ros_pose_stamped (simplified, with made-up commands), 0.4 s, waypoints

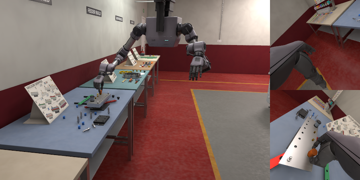R 365 -458 115, -1 -1 -100, 100 6 -1, 14, tips 15 26 124, 22 67 125, 5 43 74, -11 40 66, -27 38 60. L 498 375 335, 0 0 -100, -100 0 0, 96, tips 15 12 123, 26 -105 124, 5 -106 125, -16 -106 122, -40 -102 103. Base. Camera 2029 629 615, -89 -40 -24, -41 91 1
right_pose: {position: {x: 0.3652, y: -0.4580, z: 0.1150}, orientation: {x: 0.687, y: 0.726, z: -0.006, w: 0.000}}
right_gripper: {position: 0.0143}
right_thumb: {thumb_x: 0.0149, thumb_y: 0.0259, thumb_z: 0.1240}
right_index: {index_x: 0.0223, index_y: 0.0670, index_z: 0.1253}
right_middle: {middle_x: 0.0050, middle_y: 0.0433, middle_z: 0.0744}
right_ring: {ring_x: -0.0113, ring_y: 0.0402, ring_z: 0.0660}
right_little: {little_x: -0.0271, little_y: 0.0378, little_z: 0.0595}
left_pose: {position: {x: 0.4976, y: 0.3750, z: 0.3353}, orientation: {x: 0.707, y: -0.707, z: 0.000, w: 0.001}}
left_gripper: {position: 0.0960}
left_thumb: {thumb_x: 0.0150, thumb_y: 0.0120, thumb_z: 0.1231}
left_index: {index_x: 0.0259, index_y: -0.1055, index_z: 0.1244}
left_middle: {middle_x: 0.0050, middle_y: -0.1062, middle_z: 0.1253}
left_ring: {ring_x: -0.0161, ring_y: -0.1063, ring_z: 0.1217}
left_little: {little_x: -0.0397, little_y: -0.1020, little_z: 0.1032}
base: {forward: 0.0000, left: 0.0000, turn_left: 0.000}

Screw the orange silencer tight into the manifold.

right_pose: {position: {x: 0.3680, y: -0.4571, z: 0.1164}, orientation: {x: 0.401, y: 0.916, z: 0.001, w: 0.002}}
right_gripper: {position: 0.0103}
right_thumb: {thumb_x: 0.0149, thumb_y: 0.0299, thumb_z: 0.1240}
right_index: {index_x: 0.0213, index_y: 0.0630, index_z: 0.1253}
right_middle: {middle_x: 0.0050, middle_y: 0.0433, middle_z: 0.0745}
right_ring: {ring_x: -0.0113, ring_y: 0.0402, ring_z: 0.0661}
right_little: {little_x: -0.0271, little_y: 0.0378, little_z: 0.0596}
left_pose: {position: {x: 0.4977, y: 0.3752, z: 0.3355}, orientation: {x: 0.707, y: -0.707, z: 0.000, w: 0.000}}
left_index: {index_x: 0.0259, index_y: -0.1054, index_z: 0.1244}
